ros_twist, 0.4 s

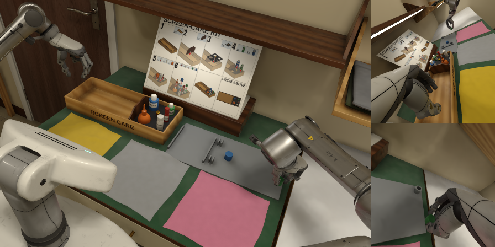R 576 -380 80, 0 1 -100, 81 -58 0, 14, tips 16 35 134, 26 67 135, 6 63 135, -11 46 61. L 620 410 190, -1 0 -100, -50 86 0, 35, tips 14 -25 134, 25 -76 135, 7 -76 135, -11 -43 71. Base. Camera -115 -281 800, 72 24 -65, 39 -92 9

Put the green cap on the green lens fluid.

right_twist: {linear: {x: 0.049, y: 0.133, z: 0.052}, angular: {x: -0.02, y: 0.00, z: -0.13}}
right_gripper: {position: 0.000}
right_thumb: {thumb_x: 0.000, thumb_y: 0.000, thumb_z: 0.000}
right_index: {index_x: 0.000, index_y: 0.000, index_z: 0.000}
right_middle: {middle_x: 0.000, middle_y: 0.000, middle_z: 0.000}
right_ring: {ring_x: 0.000, ring_y: 0.000, ring_z: 0.000}
left_twist: {linear: {x: 0.001, y: 0.001, z: -0.001}, angular: {x: 0.00, y: 0.00, z: 0.00}}
left_gripper: {position: 0.035}
left_thumb: {thumb_x: 0.000, thumb_y: 0.000, thumb_z: 0.000}
left_index: {index_x: 0.000, index_y: 0.000, index_z: 0.000}
left_middle: {middle_x: 0.000, middle_y: 0.000, middle_z: 0.000}
left_ring: {ring_x: 0.000, ring_y: 0.000, ring_z: 0.000}
cmd_vel: {linear: {x: 0.000, y: 0.000}, angular: {z: 0.000}}
